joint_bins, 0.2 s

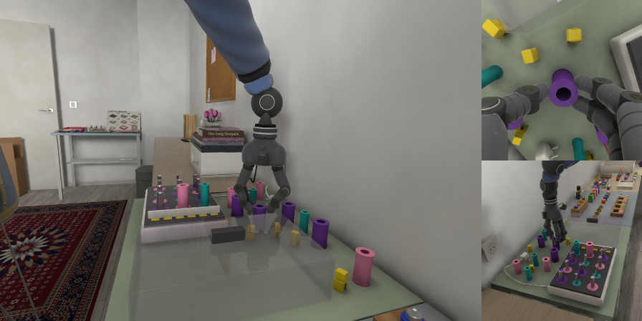R joints 122 26 -127 97 -65 26 8, 817 -165 63, 0 1 -100, -86 51 1, 29, tips 0 -26 176, 15 25 178, -15 25 178. Torso joints 502. Base. Camera 556 -750 301, 32 93 -18, 95 -32 4

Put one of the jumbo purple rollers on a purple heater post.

130 128 129 128 126 130 127 21 128 130 128 128 127 128 128 126 128 128 128 128 128
